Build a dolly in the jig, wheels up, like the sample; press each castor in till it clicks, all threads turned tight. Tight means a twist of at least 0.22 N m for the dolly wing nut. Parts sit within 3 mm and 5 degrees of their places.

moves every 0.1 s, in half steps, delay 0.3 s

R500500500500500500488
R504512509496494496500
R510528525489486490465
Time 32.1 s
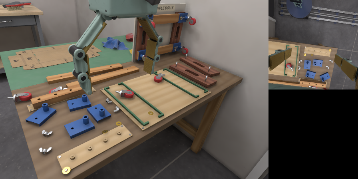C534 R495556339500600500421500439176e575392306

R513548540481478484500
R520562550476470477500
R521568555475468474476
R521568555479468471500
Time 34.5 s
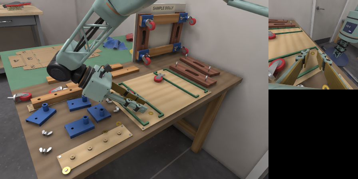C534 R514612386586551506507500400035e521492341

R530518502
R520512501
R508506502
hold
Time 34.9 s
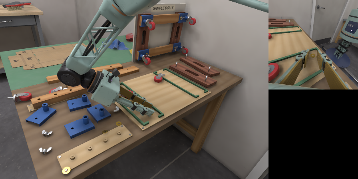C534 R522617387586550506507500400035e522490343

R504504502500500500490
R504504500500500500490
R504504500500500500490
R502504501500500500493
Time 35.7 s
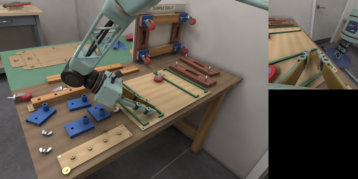C534 R524618387586550506507500400022e523489344

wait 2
R501482503
R502462510
R503456544
R504470581
R508492605
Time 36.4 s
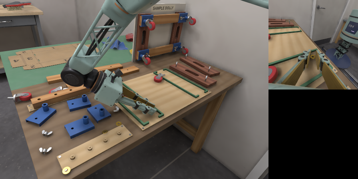C534 R524614388586550506507500400021e524486344

R508512609
R507524606
R507524598
R506520577
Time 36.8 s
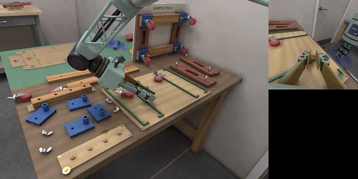C534 R525611408586552504505499400021e529492356

R504516554
R503512526
R500514509
R498514499
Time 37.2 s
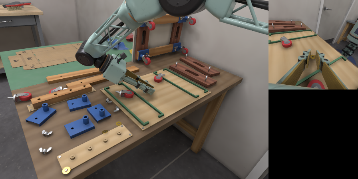C534 R527615425586551504505499400021e533505364

R499514497
hold
R500504500
hold
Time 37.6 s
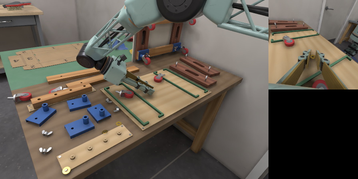C534 R527617426586550506507500400021e532507364

hold
R500502500500500500515
hold
hold
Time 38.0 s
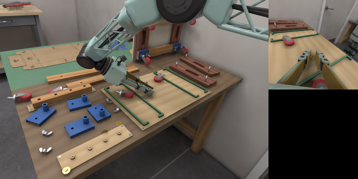C534 R527618426586550506507500400021e532507364

hold
hold
hold
R500480500
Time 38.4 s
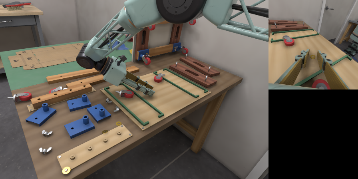C534 R526618426586550506507500400037e532507364

R502454501499500502503
R506436510500494509500
R510436521500490518510
R514450530499486524500
R517468538497482532500
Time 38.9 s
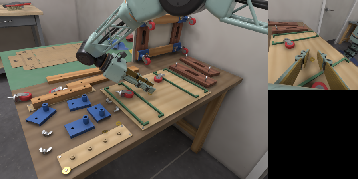C534 R527611426586551507508500400040e533503364

R520482541495478536507
R522486545494476539500
R522492549492476543507
R527492554489474548500
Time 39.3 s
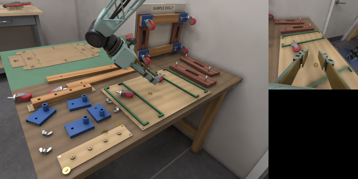C534 R531602435571568518523502403054e543469364

R528492556487470552508
R529492555484472550500
R528492552482474549504
R525494548483476543500
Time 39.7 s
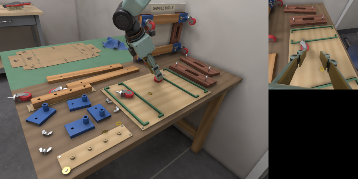C534 R536601444546586524539505408064e556449366

R520494539487482534500
R511498528491490522500
R505500512495496511500
hold
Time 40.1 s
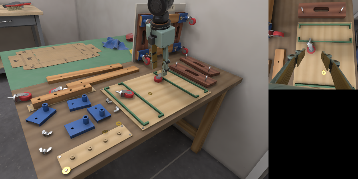C534 R542599456510598518555510417074e583431376

hold
R499504502
R499524506497502501500
R499548511494504504500
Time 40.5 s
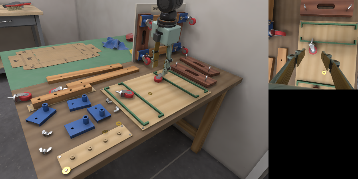C534 R543599457505599516556511418074e586430377

R503566513492506503500
R503566513494504504500
R503552508
R502534505
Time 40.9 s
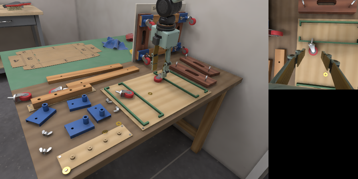C534 R542607459504599513554509416074e585435381

R499512502
R500506500
hold
R500500500500500500465
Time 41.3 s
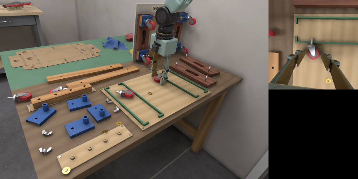C534 R543616461503599511553507415074e584444387

hold
hold
hold
hold
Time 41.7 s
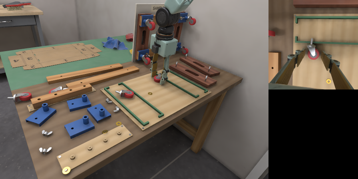C534 R543617461503599511553507415074e584444387

hold
hold
hold
hold
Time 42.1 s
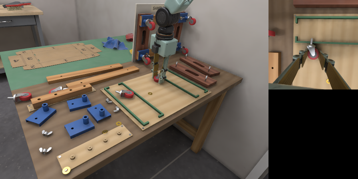C534 R543617461503599511553507415048e584444387

hold
R501476489500504500500
R504458475499510502500
R511468438499522502500
R514500409498534504500
R513514412498532504500
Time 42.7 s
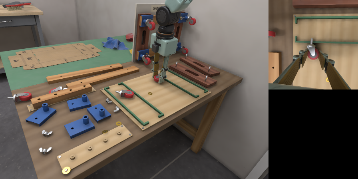C534 R543614459503599511551508414048e584443386

R511512438495522502500
R505516471
R502516492
R502514501498502499500
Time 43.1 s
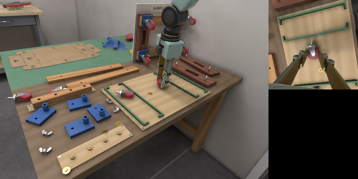C534 R546613441502599511529510405048e584432378

R499512502
hold
R500502500
hold
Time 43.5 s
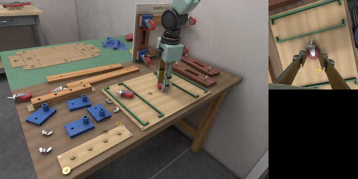C534 R546616440503600509527508404048e583435379

hold
R500502500500500500516
hold
hold
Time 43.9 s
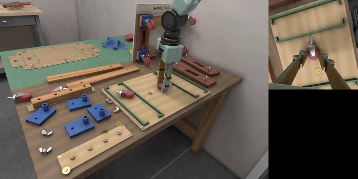C534 R546617440502600509528508404048e583434379

hold
hold
hold
hold
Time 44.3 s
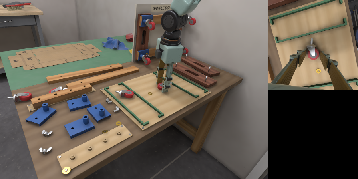C534 R546617440503600509528508404064e583435379

hold
hold
R500476500
R504452502498500499503
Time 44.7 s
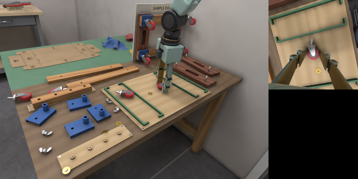C534 R546617440503600509528508404064e583435379

R516434513497508501500
R532436530497520501514
R557450551497536501500
R579470569495548502514
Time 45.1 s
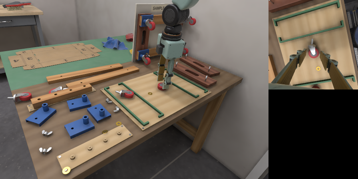C534 R548608441503600509525508404064e586429377

R590490579495554502500
R594496581496556503511
R593498578497554501500
R595502579497554501512
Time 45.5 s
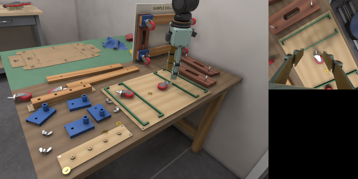C534 R563600455503600505492505400088e599427383

R592500580499556502500
R592498580501554503511
R587500575501552503500
R583500571502550501505
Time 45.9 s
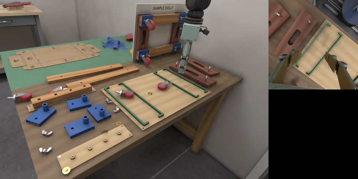C534 R584600472502600500452501412109e613432394

R563500556502538501500
R542500537504524502500
R521500517504512500500
hold
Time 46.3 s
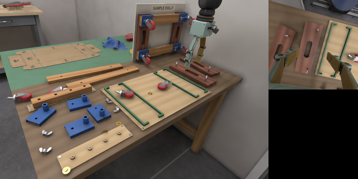C534 R600600486500600499425499433123e623437401

hold
hold
R499524502501500498500
R498552504501500498500
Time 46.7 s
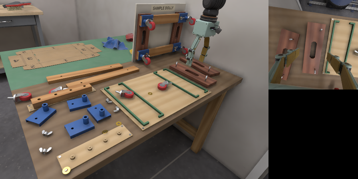C534 R603600489499600500420499440123e628438403

R496572503
R498572499501500498500
R498556499
R500538500
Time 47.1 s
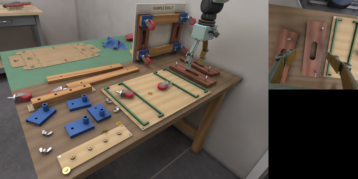C534 R603607490500600500420500440122e627442405

R501516498
R500506500
hold
R500498500500500500466
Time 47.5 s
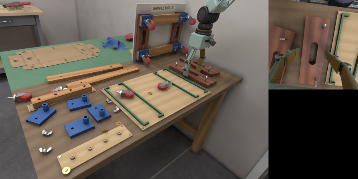C534 R603618490501600500420501440122e625450409

hold
hold
hold
hold
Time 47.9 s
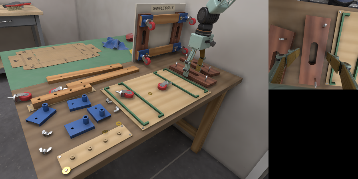C534 R603618490501600500420501440108e625450409

hold
hold
hold
R498478499
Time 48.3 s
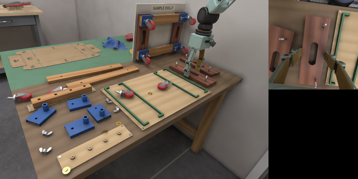C534 R603618490501600500420501440099e625450409

R492458494
R471446470
R446452448499498497500
R429470428496498496500
R422488423494498495500
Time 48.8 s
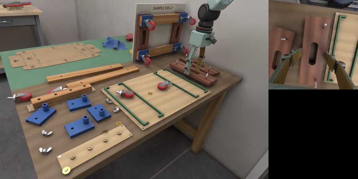C534 R601612487500600500420500440099e624444406

R423504426
R430506431494500499500
R446502446
R463502466496500500500
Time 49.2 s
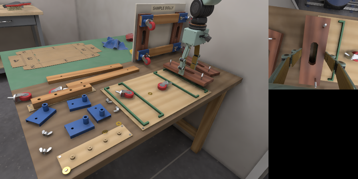C534 R586609473503600499421502439099e615438399

R484498483
hold
hold
R500496500
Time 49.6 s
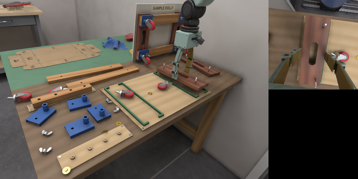C534 R576610463505600497421502439099e606437394

R498498499
R498502499
R497506501
R499506502
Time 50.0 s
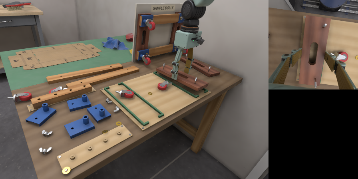C534 R576610462504600496421501439099e605437394

R499506502
R500508500501500503500
R500508500
R501506498504500502500
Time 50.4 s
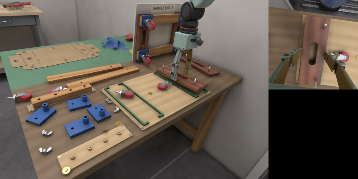C534 R575612463504600496421501439099e605438395

R501508498504500502500
R502508496505500503500
R503506499504500504500
hold
